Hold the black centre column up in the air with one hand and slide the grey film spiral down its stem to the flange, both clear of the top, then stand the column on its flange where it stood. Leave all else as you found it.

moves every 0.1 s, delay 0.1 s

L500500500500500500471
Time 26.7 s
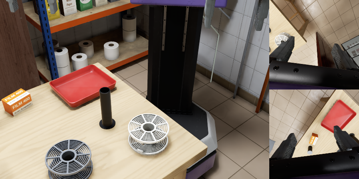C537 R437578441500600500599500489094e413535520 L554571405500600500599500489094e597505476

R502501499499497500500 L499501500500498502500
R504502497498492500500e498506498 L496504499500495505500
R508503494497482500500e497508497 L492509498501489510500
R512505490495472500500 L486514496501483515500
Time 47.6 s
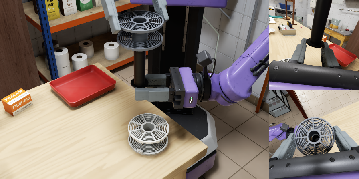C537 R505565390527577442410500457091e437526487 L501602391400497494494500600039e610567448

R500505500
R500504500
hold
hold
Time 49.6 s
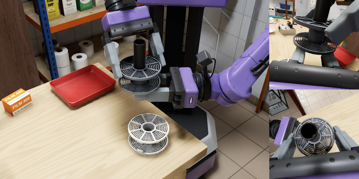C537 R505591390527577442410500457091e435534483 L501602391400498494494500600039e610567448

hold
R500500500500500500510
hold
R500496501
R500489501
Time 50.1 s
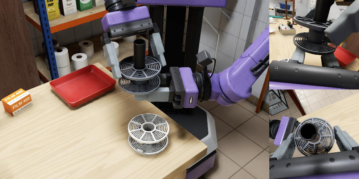C537 R505591390527577442410500457094e435534483 L501602391400498494494500600039e610567448

R500481501
R500476501
R500475501
R500476501
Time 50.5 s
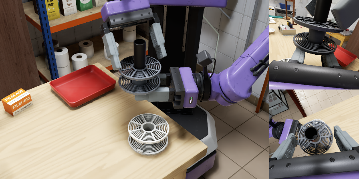C537 R505584390527577442410500457094e435532484 L501602391400497494494500600039e610567448

R500482501
hold
R500497500
hold
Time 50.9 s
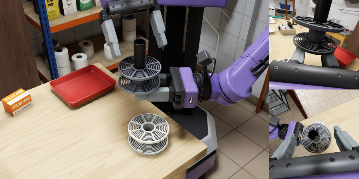C537 R505578390527577442410500457094e435530486 L501602391400497494494500600039e610567448

R500500500500500500460
R500500500500500500460
R500500500500500500460
R500500500500500500460
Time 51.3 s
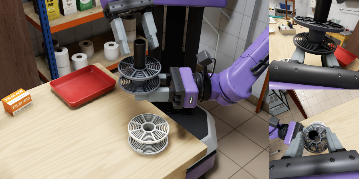C537 R505578390527577442410500457053e435530486 L501602391400497494494500600039e610567448

R500500500500500500460
hold
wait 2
L500500500500500500516
hold
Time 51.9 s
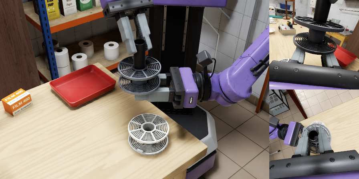C537 R505578390527577442410500457024e435530486 L501602391400497494494500600039e610567448

hold
hold
L501500501
L503501501
R496501501499501500500 L510502501500500500539
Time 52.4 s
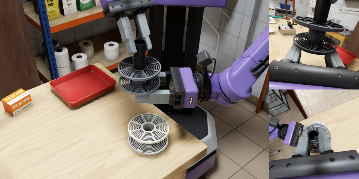C537 R505579390527577442410500457024e435530485 L502602391400497494494500600055e610567448

R490504501499504500500 L520503501
R480510500500507500500 L532502502
R470518500500510500500 L543501503
R464527500500512500500 L547499503
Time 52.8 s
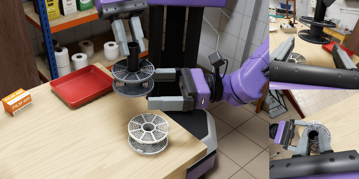C537 R500581390524577440407500463024e433530487 L510603392400498494494500600094e615566449

R463535501500512500500 L544498503
R469540501501510500500 L533496502
R478543501501507500500 L520497502
R487539500 L509499501
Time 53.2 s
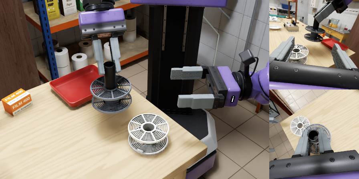C537 R487594390516577438403500476023e429534489 L525602393400497494494500600094e627564452

R494534500500502501500
R498525500 L501500500
R500517501
R500509501
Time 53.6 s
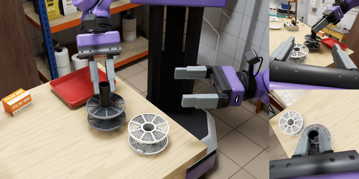C537 R485606390513577438402499479023e428538488 L526602393400498494494500600094e629563453

hold
R500500500
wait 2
R500502500
R500504500
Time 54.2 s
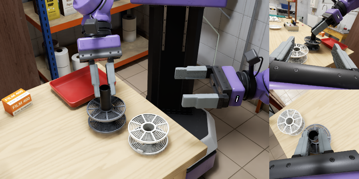C537 R485608390513577438402499479023e428539487 L526602393400497494494500600094e629563453

R500505500
R500505500
hold
R500502501
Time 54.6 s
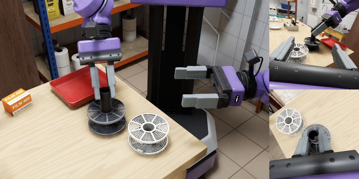C537 R485610390513577437402499479023e428539487 L526602393400497494494500600094e629563453

hold
hold
R500501500500500500521
hold
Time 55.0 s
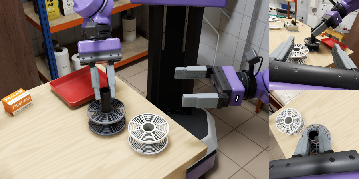C537 R485610390513577437402499479024e428539487 L526602393400497494494500600094e629563453

hold
hold
R499497503500500500540
R499491506500500500540
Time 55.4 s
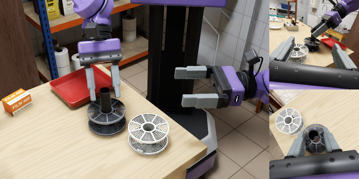C537 R485610390513577437402499479059e428540487 L526602393400497494494500600094e629563453

R497481513500500500519
R496470519
R495462524
R495459526
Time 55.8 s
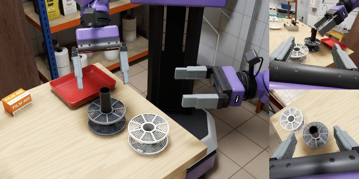C537 R484602395513577437402499479093e425537491 L526602393400497494494500600094e629563453

R495462524
R496470518
R498481512
R499491505501500500500
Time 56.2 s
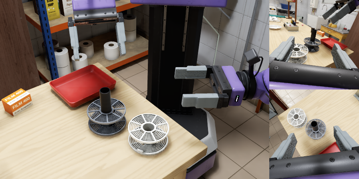C537 R482589404513576437402499479093e421533500 L526602393400497494494500600094e629563453

R500497502
hold
hold
hold
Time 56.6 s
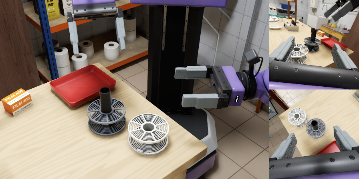C537 R482588404513577438402500479093e420533502 L526602393400497494494500600094e629563453

hold
hold
hold
hold
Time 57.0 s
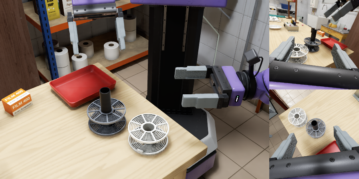C537 R482588404513577438402500479093e420533502 L526602393400497494494500600094e629563453

hold
hold
hold
hold
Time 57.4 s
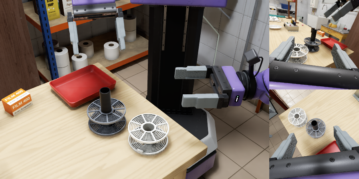C537 R482588404513577438402500479093e420533502 L526602393400497494494500600094e629563453

done
